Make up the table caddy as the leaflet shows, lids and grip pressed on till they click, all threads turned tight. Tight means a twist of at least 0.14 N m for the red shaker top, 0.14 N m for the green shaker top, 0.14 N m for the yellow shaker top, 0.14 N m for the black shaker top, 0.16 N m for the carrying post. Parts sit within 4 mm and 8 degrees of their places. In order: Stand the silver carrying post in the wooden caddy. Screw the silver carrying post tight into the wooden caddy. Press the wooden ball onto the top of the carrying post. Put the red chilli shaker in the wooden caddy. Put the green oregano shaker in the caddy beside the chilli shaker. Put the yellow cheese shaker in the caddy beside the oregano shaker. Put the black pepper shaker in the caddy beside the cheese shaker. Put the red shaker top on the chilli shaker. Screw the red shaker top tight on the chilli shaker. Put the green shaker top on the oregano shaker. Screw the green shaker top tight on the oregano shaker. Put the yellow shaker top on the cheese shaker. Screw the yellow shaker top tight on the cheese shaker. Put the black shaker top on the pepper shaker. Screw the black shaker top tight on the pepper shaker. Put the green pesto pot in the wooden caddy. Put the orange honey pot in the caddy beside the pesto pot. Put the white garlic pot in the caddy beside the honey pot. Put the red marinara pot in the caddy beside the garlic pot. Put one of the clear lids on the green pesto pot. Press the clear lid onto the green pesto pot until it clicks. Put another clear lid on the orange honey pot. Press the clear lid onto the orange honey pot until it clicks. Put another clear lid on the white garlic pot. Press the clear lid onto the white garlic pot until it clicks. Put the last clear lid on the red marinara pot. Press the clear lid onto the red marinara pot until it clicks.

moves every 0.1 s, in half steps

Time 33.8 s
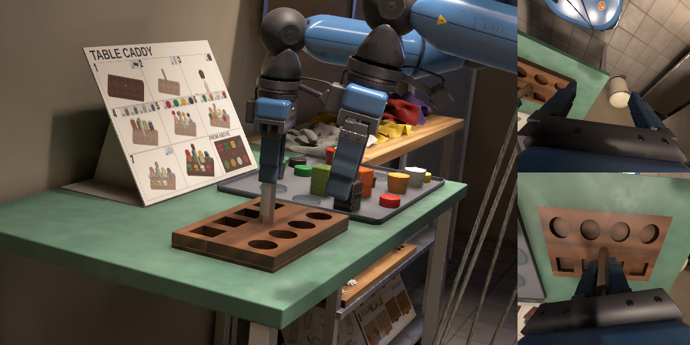C513 R514575584499600501467500406025e592514601 L534559514483598503480500402094e622507496

R502500499500610500500
R501500498500610500500
R499500498500612500500
R499500498498610501500
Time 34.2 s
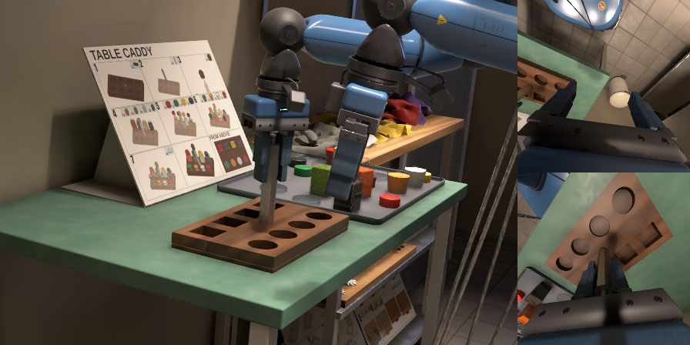C513 R514575584500600501412500453025e592514601 L534559514483598503480500402094e622507496

R500500500500610500500
R499500498500610500500
R500500500500612500500
R500500500500612500500
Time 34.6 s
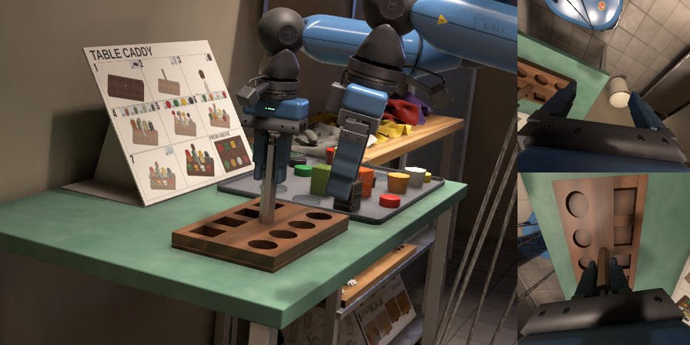C513 R514575584501600501411500545025e591514601 L534559514483598503480500402094e622507496

R500500500500610500500
R500500500500602500510
R500500500500564500509
hold
